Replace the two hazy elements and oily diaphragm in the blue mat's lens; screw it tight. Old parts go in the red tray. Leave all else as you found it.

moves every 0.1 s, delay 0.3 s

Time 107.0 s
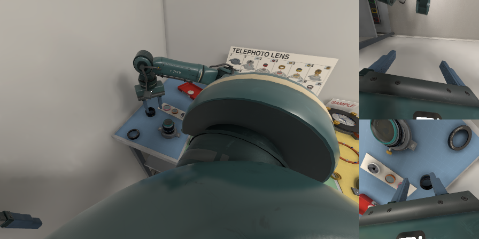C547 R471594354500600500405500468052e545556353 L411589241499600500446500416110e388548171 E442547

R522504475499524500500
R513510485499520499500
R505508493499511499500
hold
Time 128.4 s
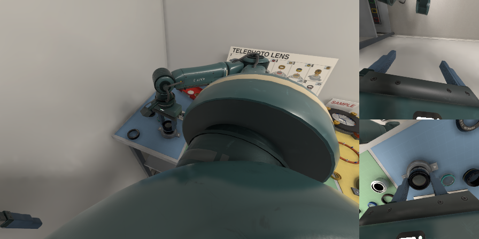C547 R487601335500600500410500545051e561545349 L411589241499600500446500416110e388548171 E442547

R500500501499441500500
R500500500500441500500
R499500500500441500500
R499500500500441500500
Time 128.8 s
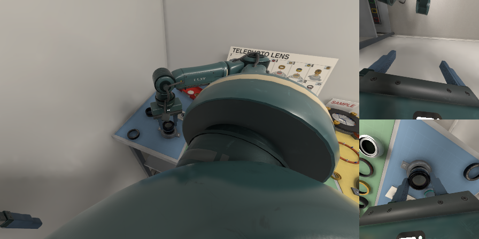C547 R487601335500600500408500460051e561545349 L411589241499600500446500416110e388548171 E442547

R499500500500445501500
R499500500499465500500
hold
hold
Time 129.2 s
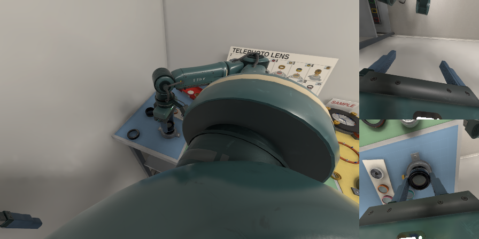C547 R487601335500600500471500404051e561545349 L411589241499600500446500416110e388548171 E442547

R499500500500500501500
hold
hold
R499500500500525500510
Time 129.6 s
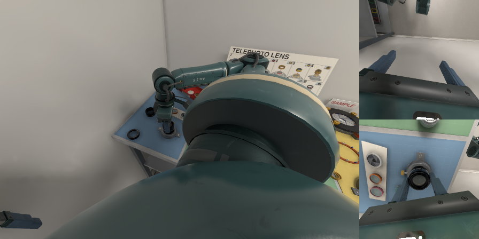C547 R487601335500600500491500400051e561545349 L411589241499600500446500416110e388548171 E442547

R499500500500549500508
R499500500500559500500
R500500500500559500500
R500500500500559500500
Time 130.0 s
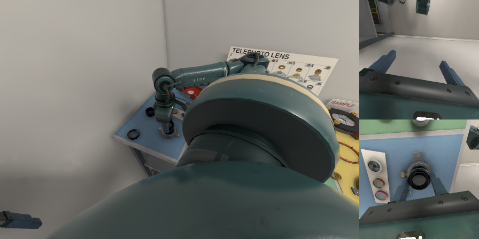C547 R487601335500600500468500405057e561545349 L411589241499600500446500416110e388548171 E442547

R500500500500560500500
R500500500501559500500
R501500500501559500500
R500500500500559500500
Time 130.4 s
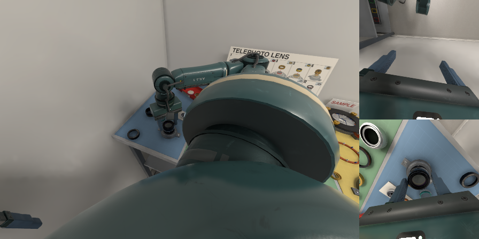C547 R487601335500600499407500464059e561545349 L411589241499600500446500416110e388548171 E442547

R500500500500559500500
R500500500500560500500
R500500500500560500500
R500500500500559500500
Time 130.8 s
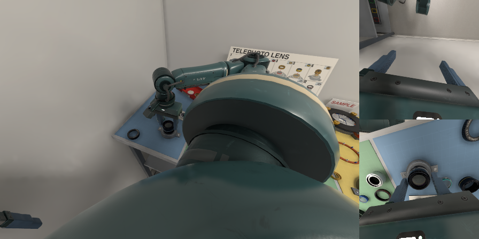C547 R487601335500600500412500548059e561545349 L411589241499600500446500416110e388548171 E442547

R500500500500559500500
R500500500500559500500
R500500499500560499500
R500500500500559499500
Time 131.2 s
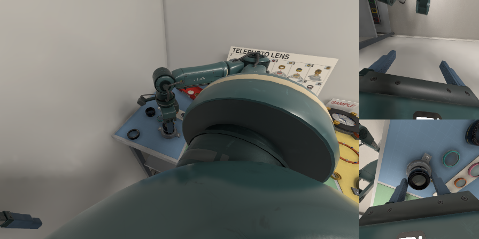C547 R487601335500600500481500598059e561545349 L411589241499600500446500416110e388548171 E442547

R500500500501555500460
R500500500501533500460
R500500500500506500460
R500500500500476500490
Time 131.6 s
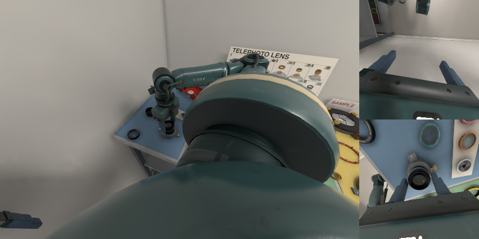C547 R487601335500600499563501578058e561546349 L411589241499600500446500416110e388548171 E442547

R500500500500453500490
R500500500500443500490
R500500500500441500500
R500500500499441500500
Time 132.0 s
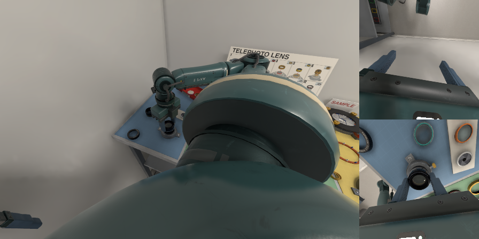C547 R487601335500600500559500581051e561545349 L411589241499600500446500416110e388548171 E442547

R500500500499441500500
R500500500499441500500
R500500500499441500500
R500500500499441500500
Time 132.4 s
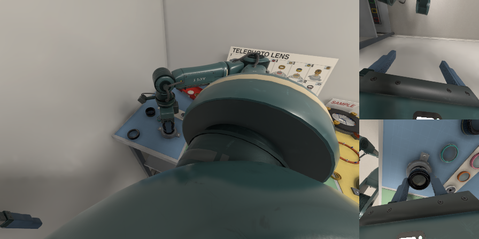C547 R487601335500600500476500597051e561545349 L411589241499600500446500416110e388548171 E442547

R500500500499441500500
R500500500499441500500
R500500500500441500500
R500500500500441500500
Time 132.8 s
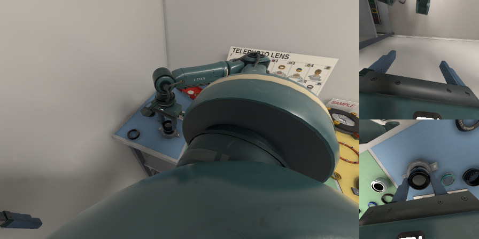C547 R487601335499600500410499544051e561545349 L411589241499600500446500416110e388548171 E442547

R500500500500441500500
R500500500500441500500
R500500500500442500500
R500500500500441500500
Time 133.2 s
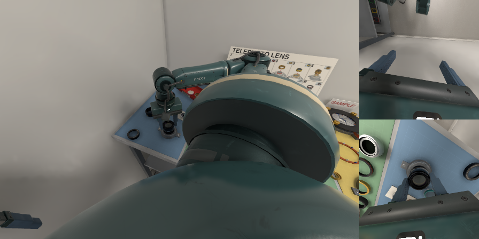C547 R487601335499600500408499460051e562544349 L411589241499600500446500416110e388548171 E442547

R500500500500445500500
R500498500500465500500
R500496500
R500497500500498500500
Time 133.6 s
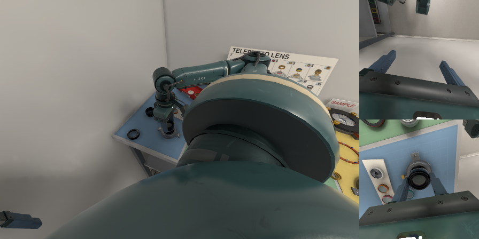C547 R487601335500600500471500404051e562544349 L411589241499600500446500416110e388548171 E442547

hold
hold
R500497500
R500493500
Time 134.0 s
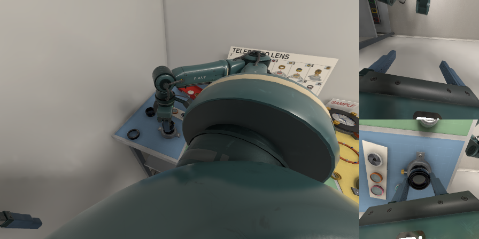C547 R487600335499600500491500400051e562544349 L411589241499600500446500416110e388548171 E442547

R500488500
R497485501500501499500
R486487505500504500500
R473492509500508500500
R463500512500509500500e457537508
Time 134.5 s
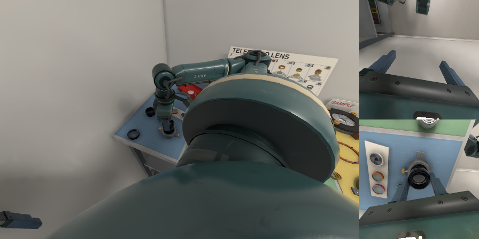C547 R487597335500600500491500400051e561543349 L411589241499600500446500416110e388548171 E442547

R458508512500510500500e455521508
R459517512501510500500e463508507
R464524511501509500500e470506504
R476527508501509501500e482508500
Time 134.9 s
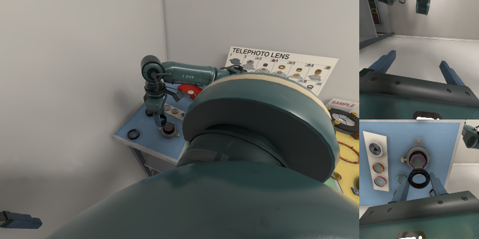C547 R477593338500600499482499402051e549557352 L411589241499600500446500416110e388548171 E442547

R488526504500509501500e493511497
R497520501500506501500
R500513500
R501508500
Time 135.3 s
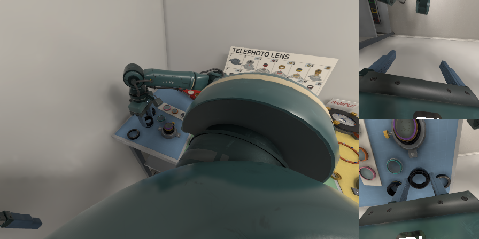C547 R463602343501600500468500405051e536561354 L411589241499600500446500416110e388548171 E442547

R500506500
hold
hold
R500501501
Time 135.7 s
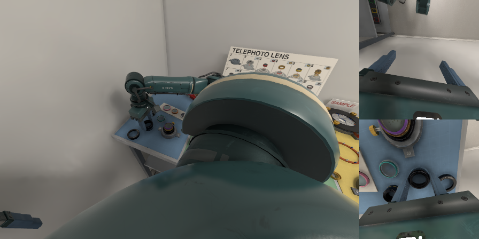C547 R462608343500600500463500407051e536564353 L411589241499600500446500416110e388548172 E442547

hold
hold
hold
R500500500
hold
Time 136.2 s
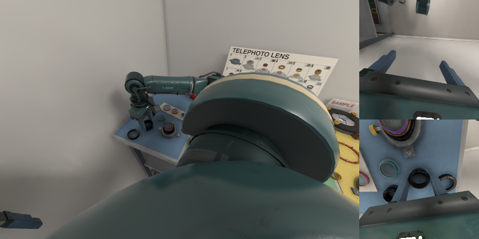C547 R462608343500600500463500407051e536564353 L411589241499600500446500416110e388548171 E442547

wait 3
R500501500500500500510
R500504499500500500509
R501505499
hold
R500498500
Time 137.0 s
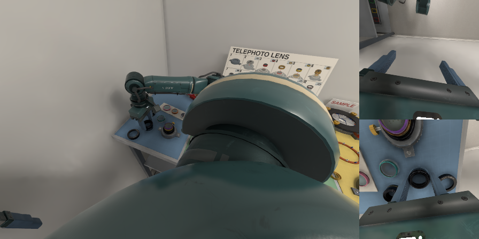C547 R462608343500600500463500407056e536564353 L411589241499600500446500416110e388548171 E442547

R500495500
R500491500
R500486500
R504482499500503500500
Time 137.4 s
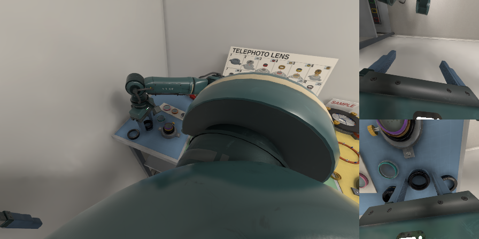C547 R462609343500600500463500407060e536564353 L411589241499600500446500416110e388548171 E442547

R513479496500507500500
R523479493500511500488
R533482490500512499500
R538487488499512499500
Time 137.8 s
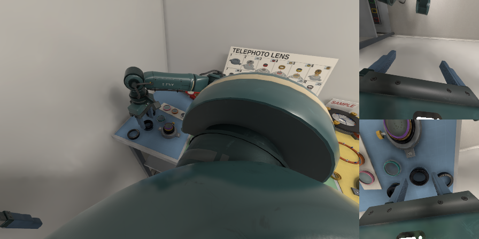C547 R463602342500600500460500408060e536562353 L411589241499600500446500416110e388548171 E442547

R541491487499511500500
R536497488500511500500
R527504491500512500500
R516507495499509499500
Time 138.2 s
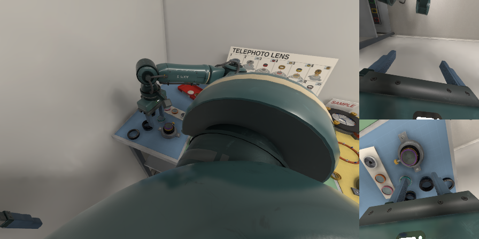C547 R477595338500600500445500416060e548554353 L411589241499600500446500416110e388548171 E442547

R507504498499504499500
hold
hold
R500509501
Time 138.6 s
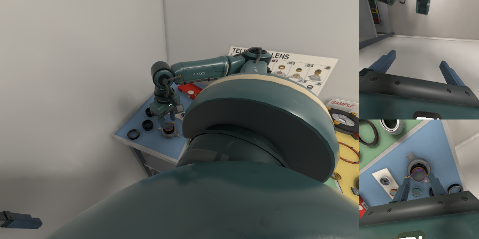C547 R487596335500600500434500425048e561542350 L411589241499600500446500416110e388548171 E442547

R500516501
R500515500
R499509500
R500504500
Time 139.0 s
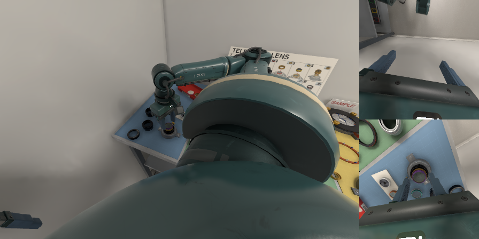C547 R487599335501600500434500425048e561541349 L411589241499600500446500416110e388548171 E442547

R500501500500500501460
R500500500500500501460
R500500500500500500460
R500500500500500500460
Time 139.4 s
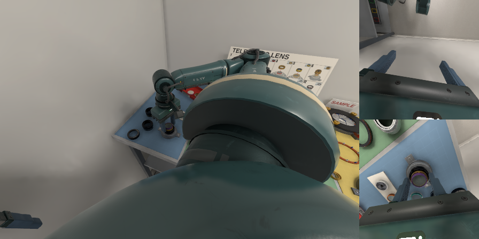C547 R487602335500600500434500425048e561543349 L411589241499600500446500416110e388548171 E442547

hold
R500499500
R500497500
R500493500
R498490499500501500500
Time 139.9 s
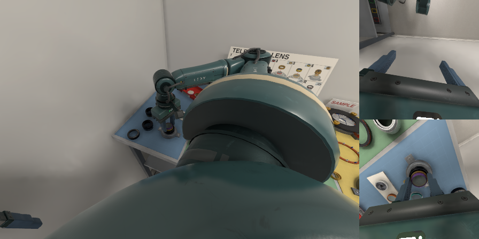C547 R487602335500600500434499425040e561542349 L411589241499600500446500416110e388548171 E442547

R486491492500507500500
R472494484500513500500
R462505478501515499500
R460516477501515500500
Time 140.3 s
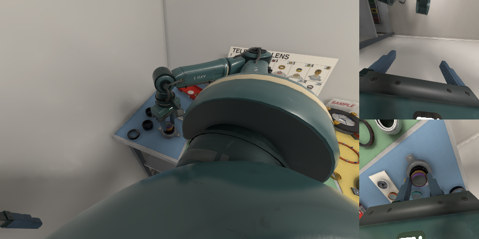C547 R487600335500600500433499426040e561542349 L411589241499600500446500416110e388548171 E442547

R470523483500515500500
R484525490500515500500
R494521495500509501500
R499514498500503501500
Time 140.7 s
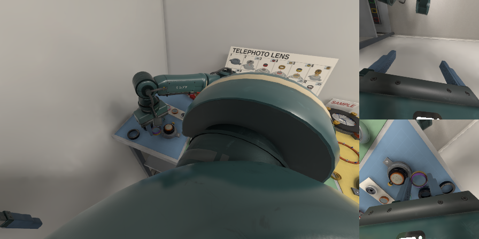C547 R473602326500600500419500441040e542562352 L411589241499600500446500416110e388548171 E442547

R500507500
R500504501
R500502500
hold
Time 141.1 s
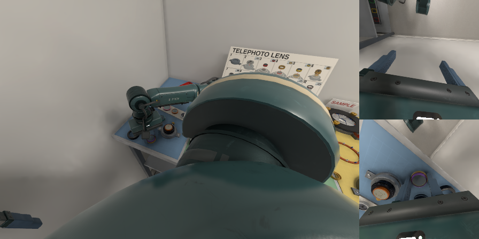C547 R468610324500600500412500453040e538568351 L411589241499600500446500416110e388548171 E442547

hold
R501500500500500500510
R500500500500500500509
R500500500
hold
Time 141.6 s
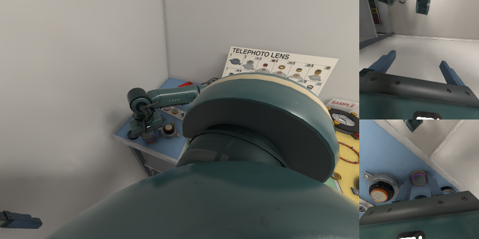C547 R468611324500600500412500453040e538568351 L411589241499600500446500416110e388548171 E442547

R500498500
R500495500
R500491500
R500487500
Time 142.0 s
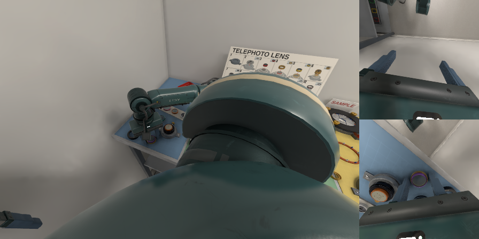C547 R468611324500600500412500453049e538568351 L411589241499600500446500416110e388548171 E442547

R504481503500503500500
R511473507500510500500
R522474513500514500494
R535482521500516500500
